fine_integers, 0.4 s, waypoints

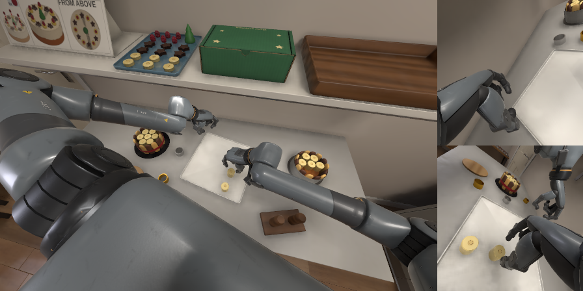R 384 123 79, 1 0 -100, 18 98 0, 22, tips 16 20 124, 26 73 125, 6 44 75, -13 40 66. L 490 320 106, 0 -1 -100, -97 26 0, 19, tips 17 -22 108, 26 -71 109, 6 -44 75, -13 -40 67. Base. Head 30 56. Camera 112 36 660, 48 28 -83, 50 -87 0
38433,12276,7862,2836,31202,1,2220,1649,1974,12395,2590,7319,12534,560,4368,7480,-1311,4023,6642,48994,31954,10636,19057,-24909,53,1904,1694,-2177,10790,2614,-7067,10876,560,-4394,7485,-1311,-4027,6668,0,0,0,5249,9761

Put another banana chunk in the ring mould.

38382,12275,4042,2838,31203,25,2797,1649,1524,12395,2590,7719,12534,560,4376,7431,-1316,4023,6605,48978,31964,10630,19057,-24906,55,1914,1698,-2171,10790,2568,-7076,10870,560,-4398,7430,-1318,-4029,6613,2,0,-1,5239,9760
